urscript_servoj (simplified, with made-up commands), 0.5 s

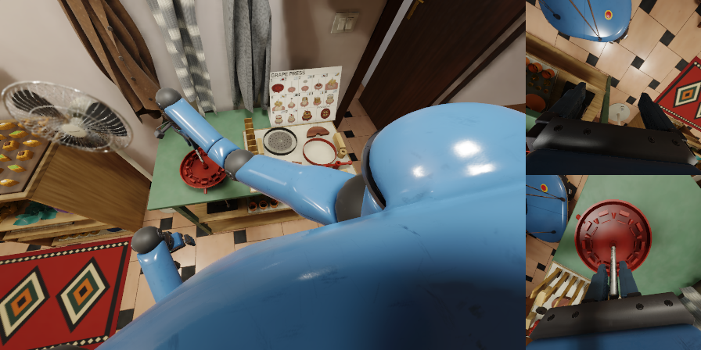R joints -21 51 58 0 -109 85, 659 2 230, 0 -1 -100, 90 44 0, 23. L joints 1 -17 127 0 -110 -1, 319 220 73, 0 0 -100, 0 100 0, 94. Torso joints 678. Base. Head -28 61. Camera 88 -31 826, 43 -23 -87, -47 -88 0
right: servoj([-0.3630, 0.8930, 1.0141, -0.0082, -1.9047, 1.4785])
right: rq_move(193)
left: servoj([0.0174, -0.3025, 2.2162, 0.0009, -1.9125, -0.0196])
left: rq_move(0)
set_torso([0.678])
set_base([0.000, 0.000, 0.0000])
set_head([-0.4943, 1.0599])

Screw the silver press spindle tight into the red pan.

right: servoj([-0.3600, 0.8853, 1.0293, -0.0009, -1.9056, 0.3691])
